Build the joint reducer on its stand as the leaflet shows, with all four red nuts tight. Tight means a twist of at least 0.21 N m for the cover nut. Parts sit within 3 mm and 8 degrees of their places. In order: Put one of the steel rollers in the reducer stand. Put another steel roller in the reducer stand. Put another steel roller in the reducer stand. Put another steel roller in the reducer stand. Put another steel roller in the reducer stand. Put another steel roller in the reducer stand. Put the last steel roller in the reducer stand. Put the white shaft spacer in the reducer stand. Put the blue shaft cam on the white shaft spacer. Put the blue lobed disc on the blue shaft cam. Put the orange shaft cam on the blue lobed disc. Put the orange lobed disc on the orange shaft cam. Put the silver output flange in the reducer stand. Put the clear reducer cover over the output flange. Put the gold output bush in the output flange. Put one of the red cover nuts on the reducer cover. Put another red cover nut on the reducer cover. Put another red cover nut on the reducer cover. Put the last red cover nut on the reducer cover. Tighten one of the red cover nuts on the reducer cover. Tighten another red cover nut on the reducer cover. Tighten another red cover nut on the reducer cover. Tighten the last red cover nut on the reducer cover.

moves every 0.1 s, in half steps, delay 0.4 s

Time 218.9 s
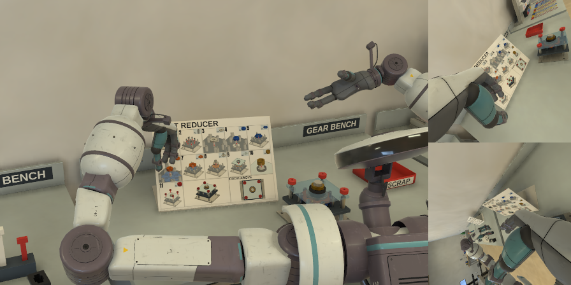C523 R587628675429465439440576526119t521486652i530630654m506630654e726677638 L464679632500600500459500409038t522471653i534413655m509413655e430684517

R553366528457532535500e543454457
R564378533453534533500e544454450 Le501500498
R572396539450534529500e547456445
R577418542448534528500e541460447
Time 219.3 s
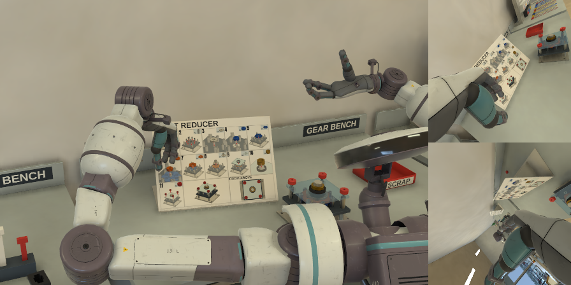C523 R592610686436428474425566502119t521486652i530630654m506630654e732675634 L464679632500600500459500409038t522471653i534413655m509413655e430684517

R581436539448534526500e540464446
R580456537445532522500e538466445
R576470532441528520500
R557490530434520521500
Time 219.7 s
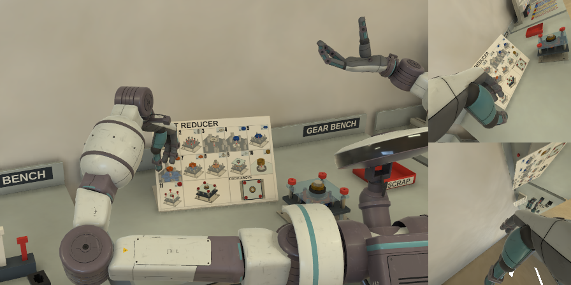C523 R604589694449414509414551502119t521486652i530630654m506630654e740666624 L464679632500600500459500409038t522471653i534413655m509413655e430685517

R524508534423508525500e504468482
R476526535412494531500e478466514
R440542533403486535500e459464534
R420556523401486534500e450460540
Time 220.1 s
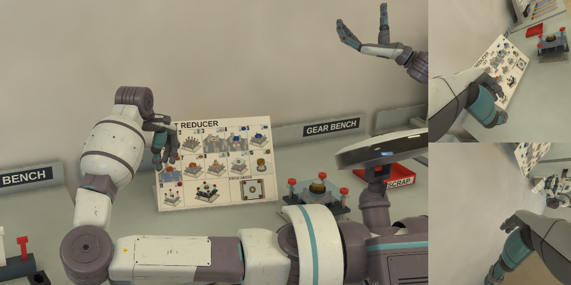C523 R621581704469420551407538503119t521486652i530630654m506630654e747659613 L464679632500600500459500409038t522471653i534413655m509413655e430685517

R413576514402490528500
R418596505408498515500
R434620499414502503500
R464634496419504497500e470484521
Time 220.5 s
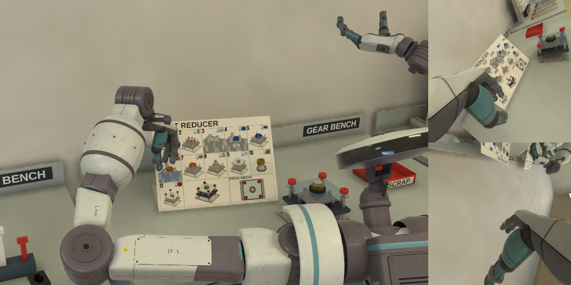C523 R613591713479468592402507480119t521486652i530630654m506630654e740652618 L464679632500600500459500409038t522471653i534413655m509413655e430685517

R494638490427504494500e490494506
R514630480435504493500e501498498
R519622469437504492500e506504496
R518610462439502493500e504502497
